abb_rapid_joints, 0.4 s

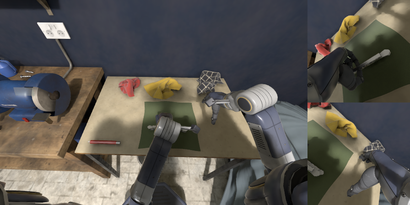R joints 72 46 -64 124 41 -97 22, 428 -277 945, 0 0 -100, 100 0 0, 96, tips 15 -12 123, 21 106 124, 4 106 125, -13 107 122, -28 104 102. L joints -93 31 53 100 -42 -83 21, 399 -86 848, 0 0 -100, -99 11 0, 3, tips 18 -33 106, 19 -58 108, 6 -45 63, -10 -43 56, -22 -42 51. Torso joints 545. Base. Head -3 50. Camera 109 -6 1402, 64 -3 -77, -5 -100 0
T_ROB_R: MoveAbsJ [71.5,45.7,-63.8,124.0,40.6,-97.1,22.1], vmax, fine, tool0;
T_ROB_R: g_MoveTo 96.0;
T_ROB_R: Set_thumb [15.0,-12.0,123.1];
T_ROB_R: Set_index [21.1,105.6,124.2];
T_ROB_R: Set_middle [3.9,106.3,125.3];
T_ROB_R: Set_ring [-12.5,106.7,121.6];
T_ROB_R: Set_little [-28.2,104.3,102.2];
T_ROB_L: MoveAbsJ [-92.6,31.3,53.4,100.2,-41.9,-82.6,21.1], vmax, fine, tool0;
T_ROB_L: g_MoveTo 3.0;
T_ROB_L: Set_thumb [17.7,-33.3,106.4];
T_ROB_L: Set_index [18.8,-57.9,108.0];
T_ROB_L: Set_middle [6.5,-44.5,62.9];
T_ROB_L: Set_ring [-10.3,-43.0,56.1];
T_ROB_L: Set_little [-21.9,-41.7,50.7];
Set_torso [544.6];
Set_base [0.0,0.0,0.0];
Set_head [-3.1,49.9];

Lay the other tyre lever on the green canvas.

T_ROB_R: MoveAbsJ [71.6,45.6,-63.9,124.0,40.5,-97.1,22.0], vmax, fine, tool0;
T_ROB_L: MoveAbsJ [-91.7,27.7,50.0,96.8,-39.7,-80.4,26.8], vmax, fine, tool0;
T_ROB_L: g_MoveTo 0.0;
T_ROB_L: Set_thumb [18.0,-40.1,103.0];
T_ROB_L: Set_index [20.3,-49.1,103.0];
T_ROB_L: Set_middle [6.5,-44.6,62.8];
T_ROB_L: Set_ring [-10.6,-42.6,55.8];
T_ROB_L: Set_little [-21.5,-41.7,50.7];
Set_base [-0.1,0.1,0.0];
